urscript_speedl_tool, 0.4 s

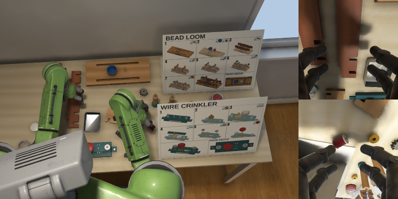R -22 1365 464, 29 95 10, -31 0 95, 40, tips 19 -28 146, 18 28 147, -18 28 146, -18 -28 147. L -345 1389 553, 0 100 0, 100 0 3, 70, tips 18 43 146, 18 -43 147, -18 -43 147, -18 43 147. Base. Camera 1469, 0 93 37, 100 0 0

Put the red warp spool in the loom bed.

speedl(in_tool([-0.016, -0.026, 0.031, 0.26, -0.06, 0.72]), a=5) # right
rq_move(175) # right
set_thumb([0.000, 0.000, 0.000]) # right
set_index([0.000, 0.000, 0.000]) # right
set_middle([0.000, 0.000, 0.000]) # right
set_ring([0.000, 0.000, 0.000]) # right
speedl(in_tool([0.000, 0.000, 0.000, 0.00, 0.00, 0.00]), a=5) # left
rq_move(112) # left
set_thumb([0.000, 0.000, 0.000]) # left
set_index([0.000, 0.000, 0.000]) # left
set_middle([0.000, 0.000, 0.000]) # left
set_ring([0.000, 0.000, 0.000]) # left
set_base([0.000, 0.000, 0.000])
